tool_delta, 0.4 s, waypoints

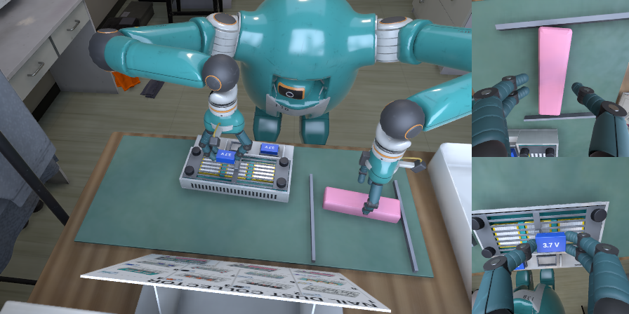R -43 615 537, -1 100 -1, -98 -1 20, 40, tips 0 -28 145, 12 29 146, -12 29 147. L 283 654 440, 0 100 0, -25 0 -97, 68, tips 0 43 145, 12 -42 147, -12 -42 147. Base. Camera 1519, -3 76 65, 100 3 0

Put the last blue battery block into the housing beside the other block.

R418486518501499499485t500528489i500477493m500477493 L500500500500500500501t500500500i500499500m500500500 B500500500
